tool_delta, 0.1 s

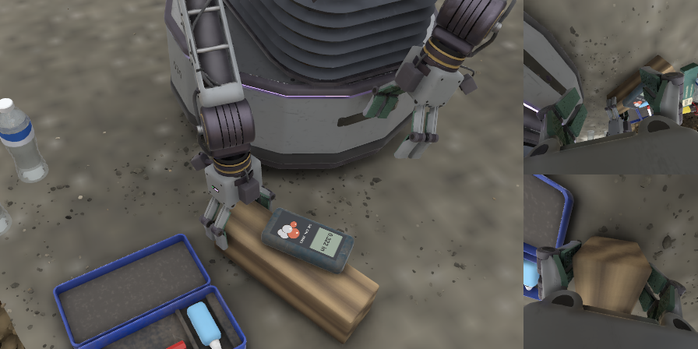R -6 791 576, 10 99 -10, 74 -1 67, 97. L 252 620 653, -31 94 -13, 36 -1 -93, 96. Camera 853, 3 75 66, 100 -4 0

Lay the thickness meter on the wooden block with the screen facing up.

R500493498501500510482 L500500500
